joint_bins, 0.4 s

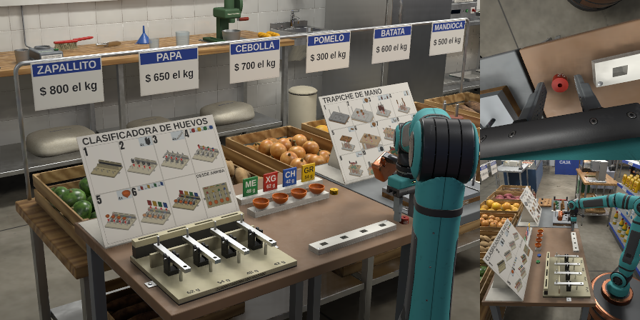R joints 35 -6 115 0 71 -42, 488 -297 24, 0 0 -100, -13 99 0, 46. Camera -842 872 767, 85 -42 -32, -44 -90 0

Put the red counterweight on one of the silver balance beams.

128 128 130 128 126 128 107
